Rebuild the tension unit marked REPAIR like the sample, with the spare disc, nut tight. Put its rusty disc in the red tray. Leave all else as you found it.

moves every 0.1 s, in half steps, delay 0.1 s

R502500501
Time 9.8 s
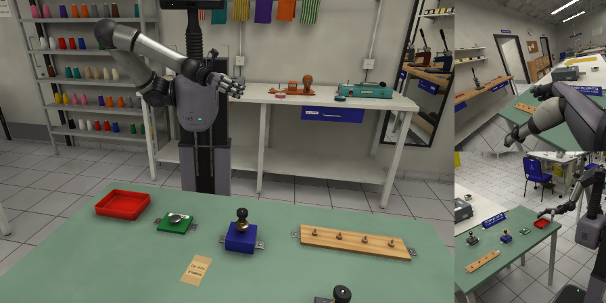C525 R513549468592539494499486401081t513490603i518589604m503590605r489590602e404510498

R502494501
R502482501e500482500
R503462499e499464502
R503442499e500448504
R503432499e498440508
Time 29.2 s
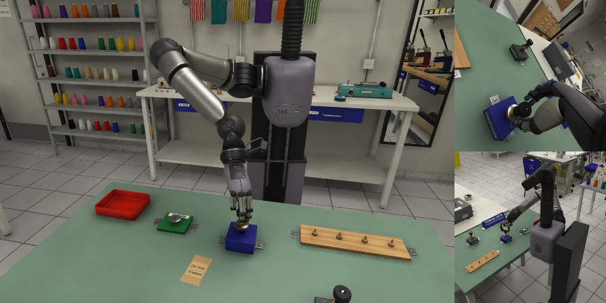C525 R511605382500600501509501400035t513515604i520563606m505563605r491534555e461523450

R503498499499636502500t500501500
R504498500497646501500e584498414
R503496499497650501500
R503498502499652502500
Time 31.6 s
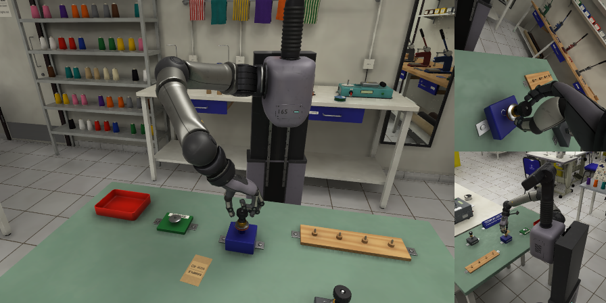C525 R511605382499600500600501508034t513516604i520563606m505563605r491534556e466534439

R506496501499626497500
R506496501498598496500
R504496500498562496500
hold
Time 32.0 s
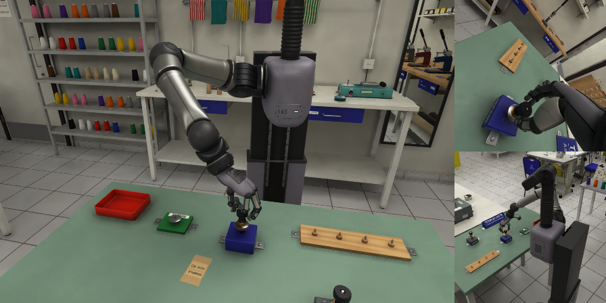C525 R512605382499600500584501446034t513516604i520563606m505563605r491534556e461525449

hold
hold
hold
hold
R502498501500498500500t500504500i500495500m500495500
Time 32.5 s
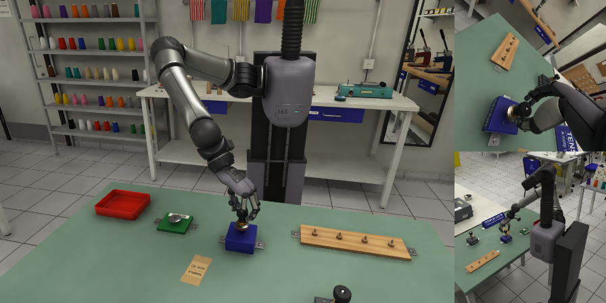C525 R512604382500600500578500438034t513516604i520563606m505563605r491534556e462522450

R502498501500496500500t500505500i500494500
R502500501500494500500i500494500m500495500
R502500501502490501500t500504500i500494500m500494500
R503500502500472500500t500504500i500494500m500495500
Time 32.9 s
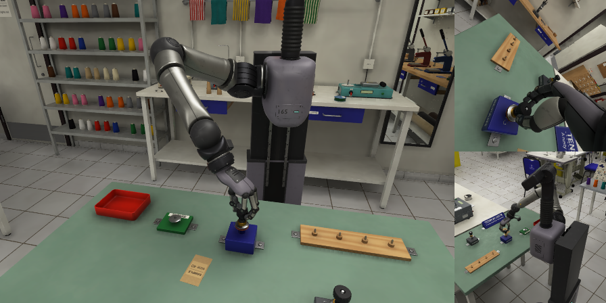C525 R512604382500600500580500440024t513521604i520557606m505557606r491534556e461522450

R502498501500448500500t499500500i500498500m500499500
R502500501500414500500t500504499i499498499m500498499r500500499
R500500500500384500500t500509498i499497499m500496498r500500497
R502498501500364500500t501512497i499494498m500494497
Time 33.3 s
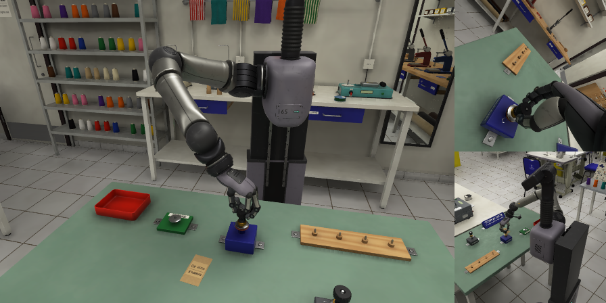C525 R512605382499600500593501464022t513521604i520555606m505556606r491534555e460528449

R502498501501354498500t500510497
R503498502501350498500r500500498
R503498502501348498500r500500498
R503498502501348498500t500509498r500500498
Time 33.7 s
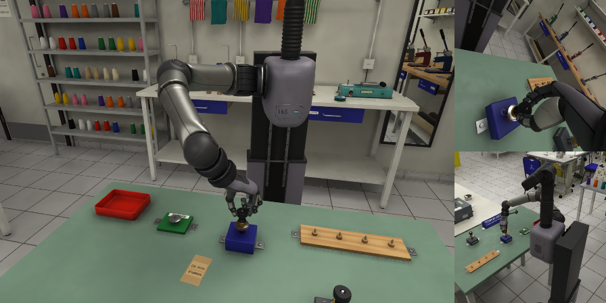C525 R511605382499600500592501538020t513523604i520555606m505556605r491534552e467535437

R503496502501348498500r500500498
R503496502501350498500
R502496501500350500500r500501498
R502498501500350500500
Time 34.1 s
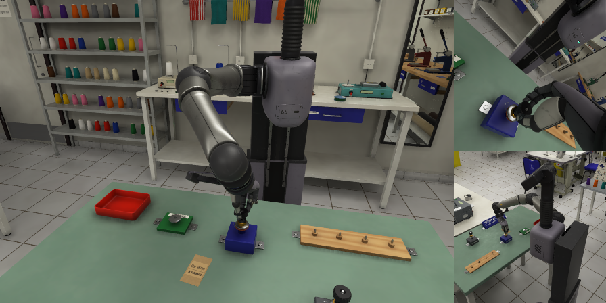C525 R512605382500600500537500593020t513522604i520555605m505555605r491534550e481538426

R503498502501348503500
R503498502501348503500r500501498
R502496501501348503500
R502496501500348500500
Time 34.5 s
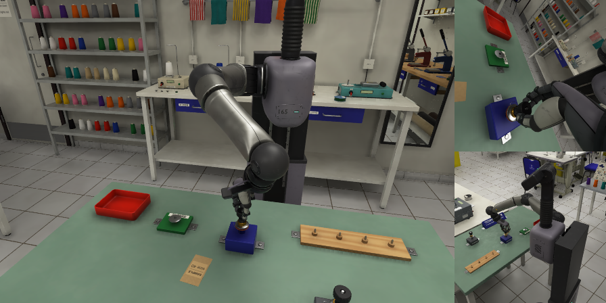C525 R512605382500600500459500591020t514522604i520555605m505555605r491536548e490536422

R502496501500348500500
R502498501500348500500
R503498502500348500500
R503498502502350501500
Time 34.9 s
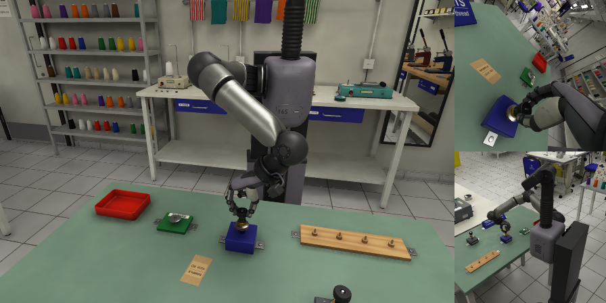C525 R511605382500600500406500534020t513522604i520554605m505555605r491536547e490530424

R503498502502350501500
R503498502500350500500
R503498502500350500500
R503498502500350500500
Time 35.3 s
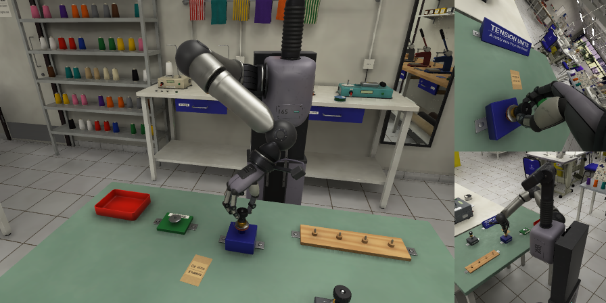C525 R511604382500600500410501457020t513522604i520554605m505555605r491536547e482523430

R503498502499348502500
R503498502499348502500t499510497m500496499e408510588
R503496502500352500500
R502496504498374499500
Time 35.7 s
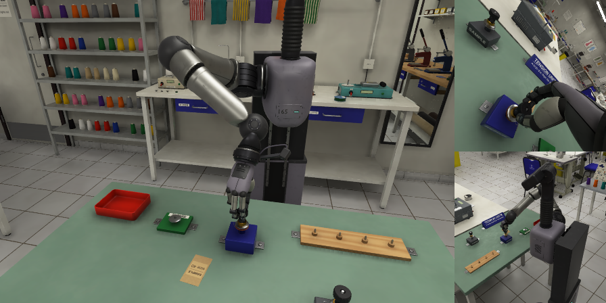C525 R512604382500600501468501405020t513522604i520554605m505555605r491536547e469521442

R502496501498402499500
R502496501496440500500
hold
hold
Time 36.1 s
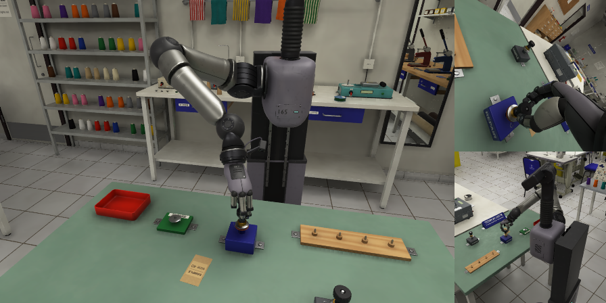C525 R512604382500600500519500402020t512523604i520555605m505556605r491536547e461522450

R502498501500496500500
hold
hold
hold
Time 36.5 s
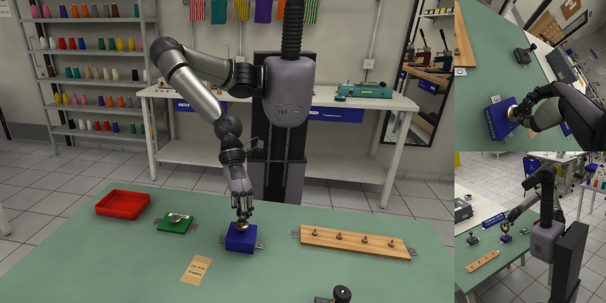C525 R512604382500600500522500402020t512523604i520555605m505556605r491536547e461522451

R502498501500502500500t501507499i499496499m500496499
R502498501500506500500t500502500i500499500m500499500
R502498501500514500500t500499500i500501500m500501500
R502498501500524500500t500498500i500502500m500502500
R502498501500548500500t500497500i500503500m500503500
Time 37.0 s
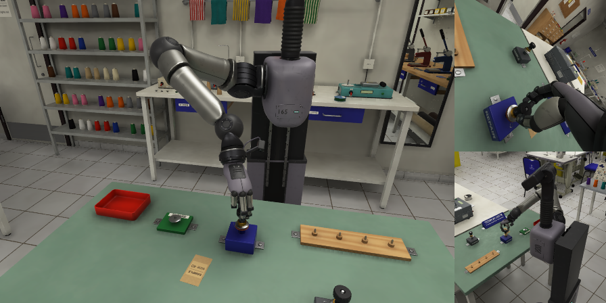C525 R512604382500600500518500402023t512521604i520556606m505557606r491536547e461522451

R502498501502574501500t500496500i500504500m500504500
R502500501502604501500i500506500m500505500r500499504e540500447
R503498499500626500500r500498505
R503498499499638502500t500498500r500498506
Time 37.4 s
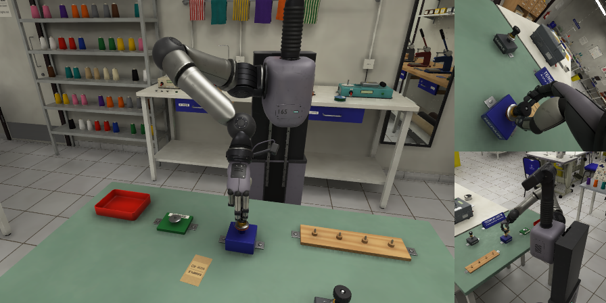C525 R511604382500600501479501402032t512517604i520561606m505562606r491535549e464522447

R503498499497644501500r500499505
R503498502498646503500
R502498504499646502500
R502498504499646502500r500500501
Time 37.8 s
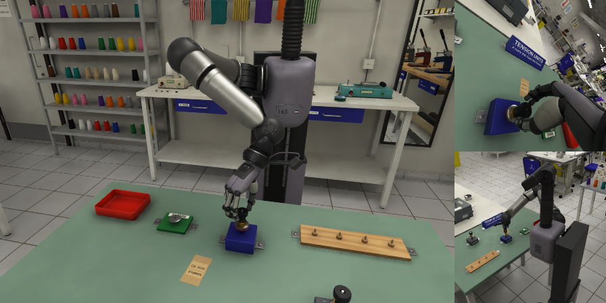C525 R511604382501600500418501443034t512516604i520563606m505563606r491534555e476522435

R505498503499646502500e564538449
R505498503501646503500
R505498503502646501500
R503498502500646500500
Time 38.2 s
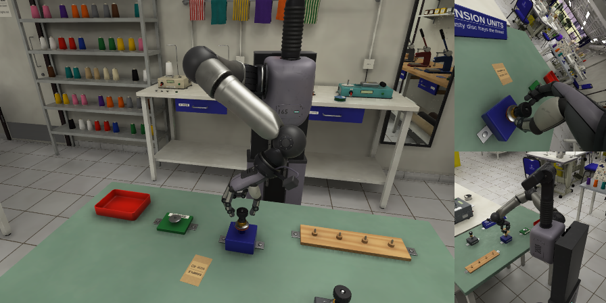C525 R511604382500600500402500517035t512516604i520563606m505563606r491534555e487526426

R503498502500646500500
R502498504500646500500
R501498503500646500500
R501498503500646500500
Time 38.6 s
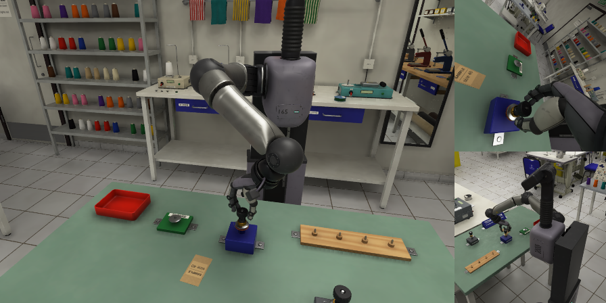C525 R512604382500600500442500581035t512516604i520563606m505563606r491534555e491533422

R502498501502646501500
R502498501502646501500
R502498501502646501500
R501498503500646500500
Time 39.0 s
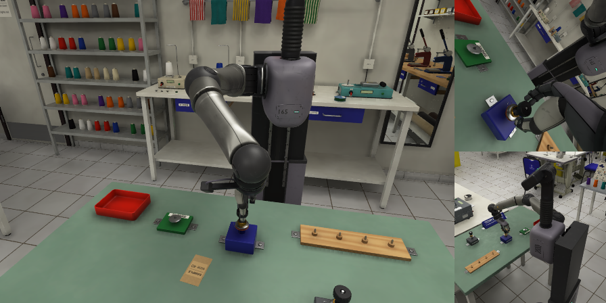C525 R512604382500600500515500599035t512516604i520563606m505563606r491534555e488538423

R501498503500646500500
R501496503500646500500
R501496503501648498500
R503496502501648498500
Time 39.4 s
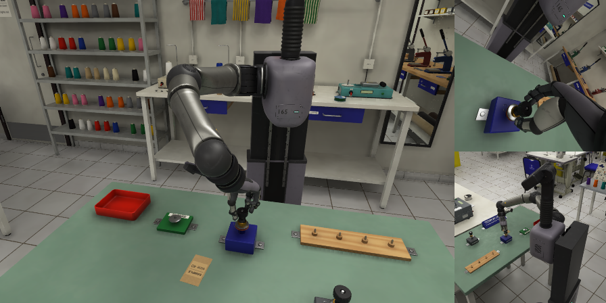C525 R511605382499600499580501560035t512516604i520563606m505563606r491534555e475537430

R503496502501648498500
R503496502501646498500
R503496502499642497500
R504496500499622497500
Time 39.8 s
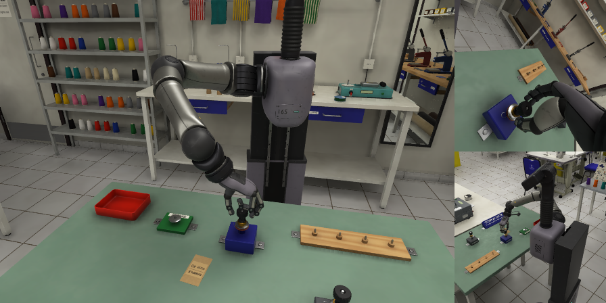C525 R511605382498600501599502486035t512516604i520563606m505563606r491534555e462533443

R504496500498596496500
R504496500498560496500
hold
hold
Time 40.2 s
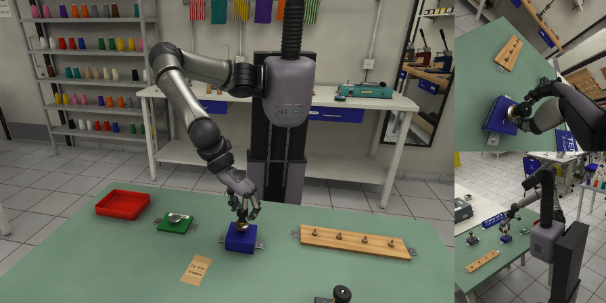C525 R512604382500600500581500441035t512516604i520563606m505563606r491534555e460525450

R502498501500504500500
hold
hold
hold
R502498501500498500500t500504501i500495500m500495500
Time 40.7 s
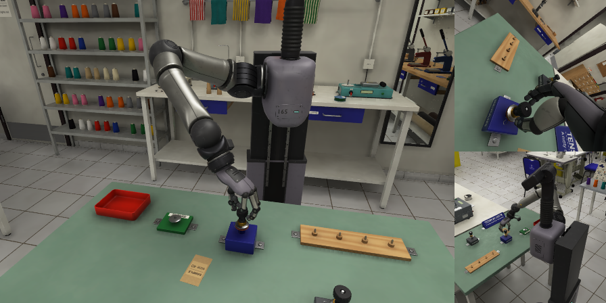C525 R512604382500600500579500438035t512516604i520563606m505563606r491534555e460524451

R502500501500496500500t500505501i500494500m500494500
R502500501500494500500t500505500i500494500m500494500
R503500499500490500500t500506500i500494500m500494500
R503498499500472500500t500506500i500494500m500494500
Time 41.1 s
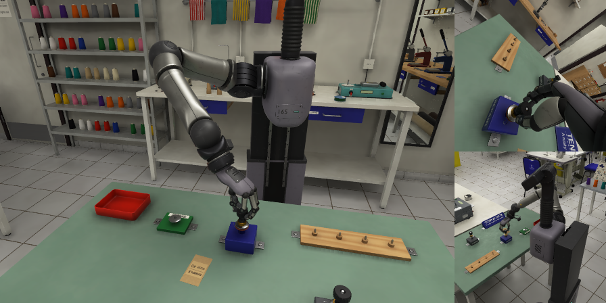C525 R512604382500600500580500440024t512521605i520557606m505557606r491534555e460524451

R503498499500450500500t500501500i500494500m500499500
R502500501500416500500t500505498i499498499m500498498
R502500501500386500500t501510497i499497498m500496498r500500498
R502498501500364500500t501514496i499495498m500494498
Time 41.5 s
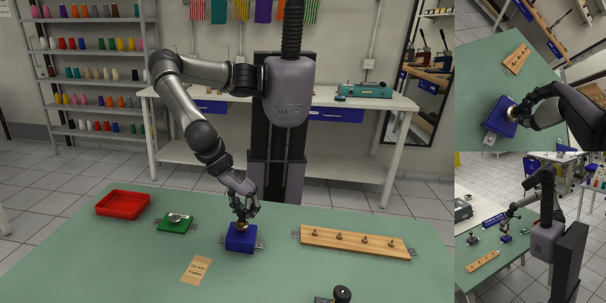C525 R512604382499600500593501464021t513521605i520555606m505556605r491534555e459530449

R502498501501352498500t501512497i499493498r500500497
R503498502499348497500t500511497m500493498
R503498502501348498500r500500498
R503498502501348498500r500500498
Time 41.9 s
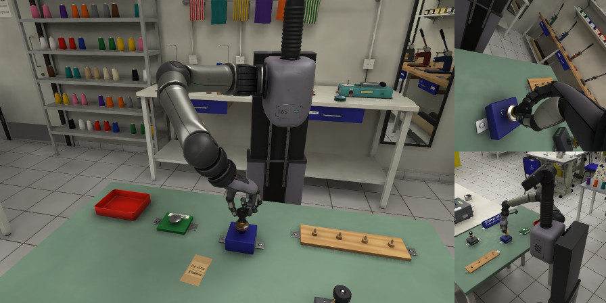C525 R511604382499600500592501539020t513523604i520555605m505556606r491534552e467536438

R503496502500348500500
R503498502500348500500r500500498
R502496501500350500500
R502496501502350501500r500501498
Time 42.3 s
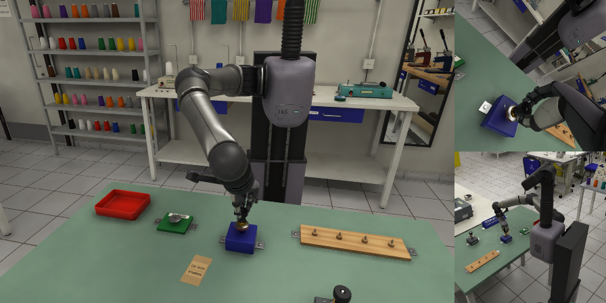C525 R512604382500600499537501593020t513522604i520554605m506555606r491534550e481539426

R502496501501350503500
R504496500501348503500e543460490
R503496502499348502500t499512497r500501499
R503496502499348502500e514440508
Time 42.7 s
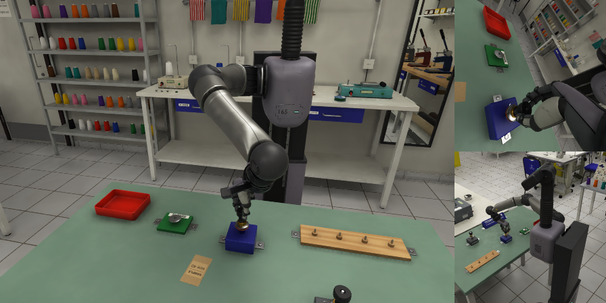C525 R512604382501600500460500592020t513522604i520554605m506555606r491535548e490537422

R502498501499348502500
R502498501499346502500
R503498502500346500500
R503496502500346500500
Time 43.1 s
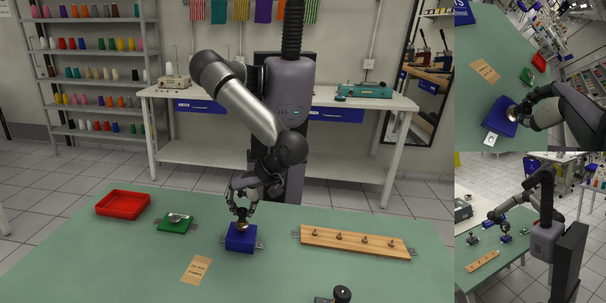C525 R511604382500600500406500535020t512522604i520554605m506555606r491535548e491528424

R503496502500348500500
R503498502500350500500
R502498504500350500500
R502498504500350500500
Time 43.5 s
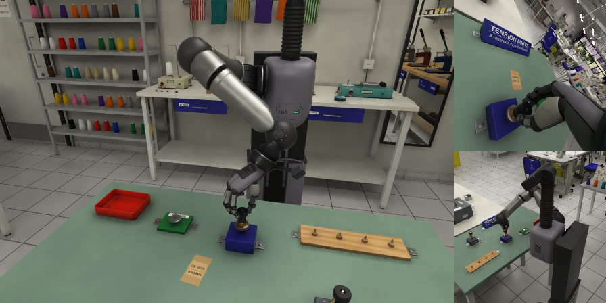C525 R512604382500600500410500457020t512522605i520554605m506555606r491535548e483521430

R502498504500348500500e405500581
R502498504500348500500
R502498504500352500500
R502496504497374501500
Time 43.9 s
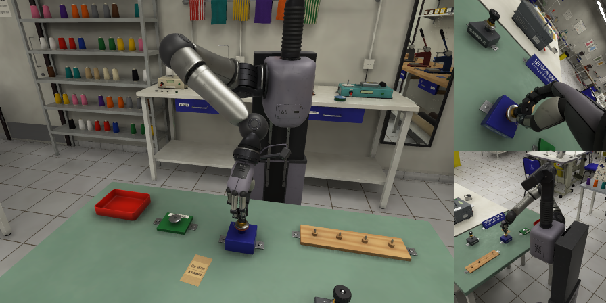C525 R512604382500600501468501405020t512522605i520554605m506555606r491535548e469520442

R501496503497404501500
R502496501496440500500
R500496500498470499500
Re494504506
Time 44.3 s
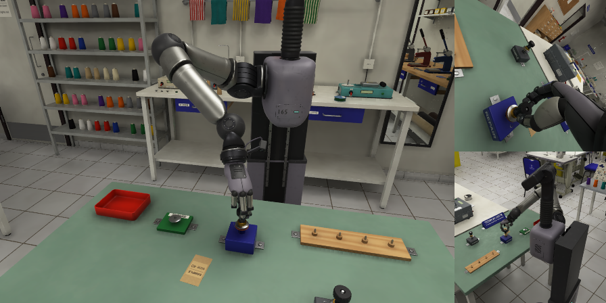C525 R512604382500600500519500402020t512522604i520554605m506555606r491535548e463520450

hold
hold
R502498501500500500500
Rt501509498i499496499m499495498r500501499
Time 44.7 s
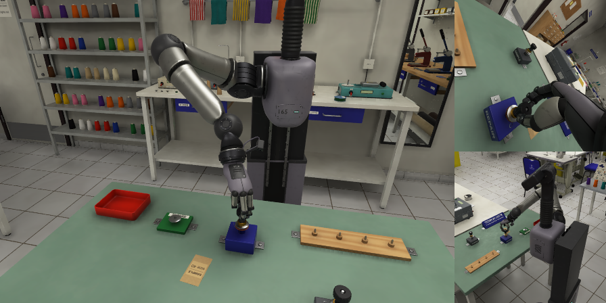C525 R512604382500600500522500402020t512522605i520554605m506555606r491535548e462520451

R502498501500502500500t500503499i500499499m500498499r500500499
R502498501500506500500t500499500i500501500m500501500r500499500
R502498501500514500500t500498500i500502500m500502500r500499501
R502498501500524500500t500497500i500503500m500503500r500500501
R502498501500548500500t500496500i500504500m500504500
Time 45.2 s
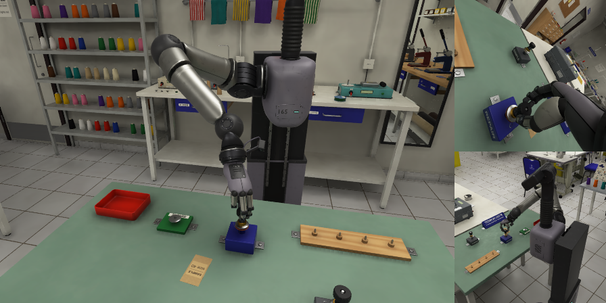C525 R512604382500600500518500402024t512520605i520556605m505557606r491535548e462520451

R502500501500574500500t500496500i500506500m500506500r500499503
R502500501500604500500r500499505
R502498501500624500500m500502499
R504498500499638502500r500500504e578496420
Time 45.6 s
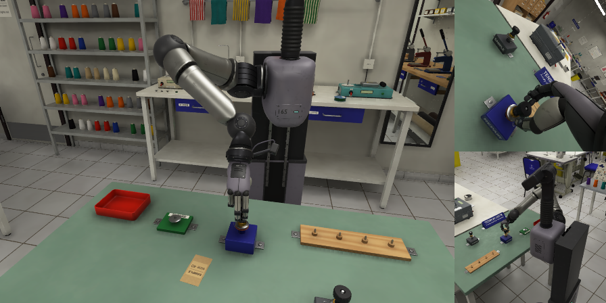C525 R511604382500600501479501402034t512516605i520562605m505563606r491534551e465521447

R503498499499644502500r500500503
R503498502499646502500t501500500
R503498502499646502500
R502498504499646502500
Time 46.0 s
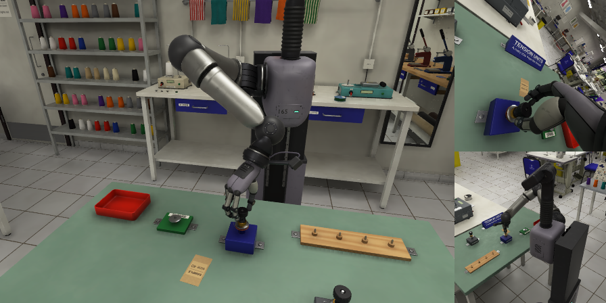C525 R511604382501600500418501443034t512516605i520562605m505563605r491534555e477520435

R504498505501646503500
R505498503502646501500
R505498503500646500500
R503498502500646500500
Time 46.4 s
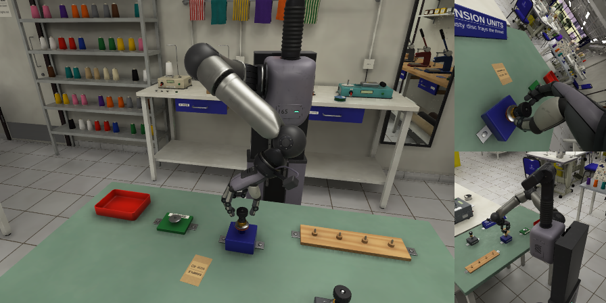C525 R511604382500600500402500517034t513516605i520562605m505563605r491534555e488525426

R503498502500646500500
R501498503502646501500
R503498502502646501500
R502498501500646500500
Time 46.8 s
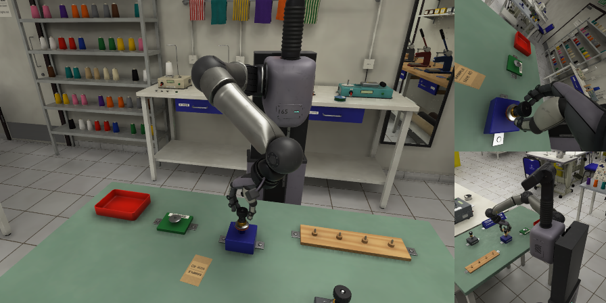C525 R512604382500600500442500581034t513516605i520562605m505563605r491534555e492532422

R501498503500646500500
R501498503500646500500
R501496503502646501500
R502498501502646501500
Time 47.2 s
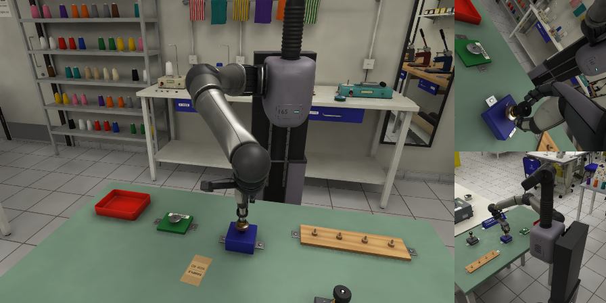C525 R512604382500600499516501599034t513516605i520562605m505563605r491534555e488536423

R502498501502646501500
R502496501500646500500
R501496503500646500500
R502496504501648498500
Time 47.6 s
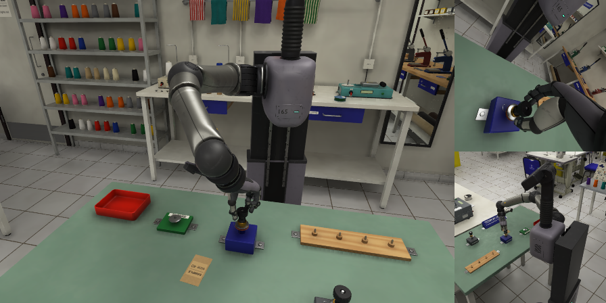C525 R512604382499600499580501560034t513516605i520562605m505563605r491534555e476536430

R502496504501648498500
R503496502499648497500
R504496500499642497500
R504496500498622496500
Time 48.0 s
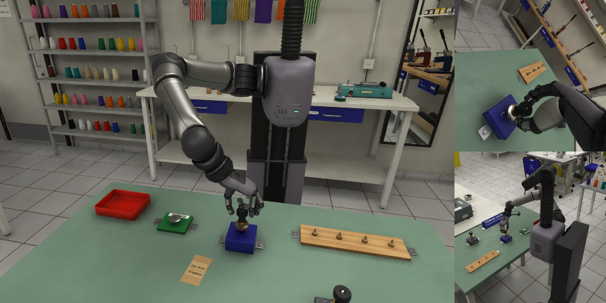C525 R511604382498600500599502486034t513516605i520562605m505563605r491534555e463531443

R506496501498596496500
R504496500499560497500
hold
R500498500500514500500
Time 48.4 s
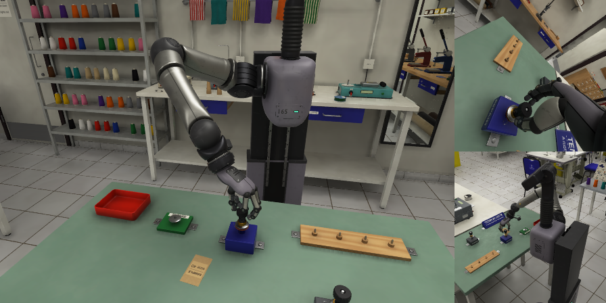C525 R512604382500600500581500441034t513516605i520562605m505563605r491534555e461522450

hold
hold
hold
R504498500500496500500t500505500i500496500m500496500
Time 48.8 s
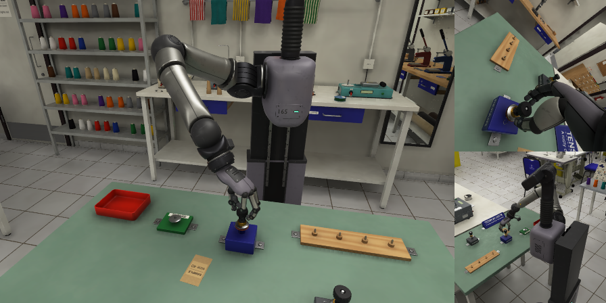C525 R511604382500600500578500438034t513516605i520562605m505563605r491534555e462521450

R503498499500494500500i500495500
R502498501500494500500t500505500i500495500m500495500
R502500501500490500500t500505500i500495500m500495500
R502500501500472500500t500502500i500495500m500496500
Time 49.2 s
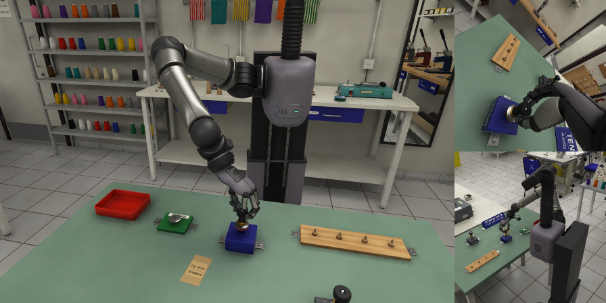C525 R512604382500600500580500440025t513521605i520557605m505558605r491534555e462521450

R503500499500450500500t500499500i500494500m500495500
R502500501500414500500t500503499i499499500m500499500
R502500501500386500500t500508498i499498499m500499499
R499498502500364500500t500513497i499497499m500498499r500500498
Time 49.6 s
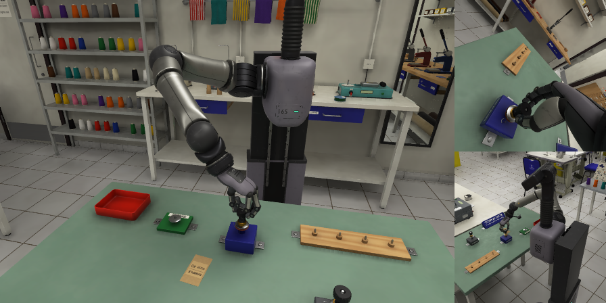C525 R512604382499600500593501465022t513520605i520555606m505555605r491534555e460527449

R502498501501354498500t500513497i499494498m500496498
R504498500501350498500i499493498m500494498r500500498
R504498500501348498500r500500498
R504498500501348498500r500500498
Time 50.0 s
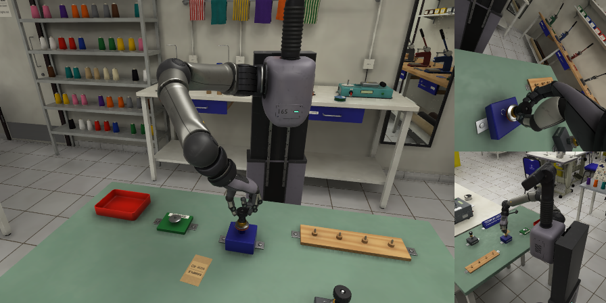C525 R511604382499600500592501538020t514523604i520555605m505556605r491534553e467535438

R503498502501348498500r500500498
R503498502501348498500
R503498502500348500500r500500498
R504498500501348503500
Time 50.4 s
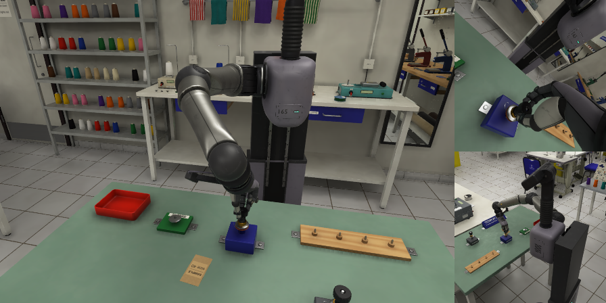C525 R511604382501600500537500593020t513523604i520555605m506556605r491534551e481538426

R503498502501348503500
R503498502501348503500t499511497r500501498
R503498502499348502500
R503498502499348502500
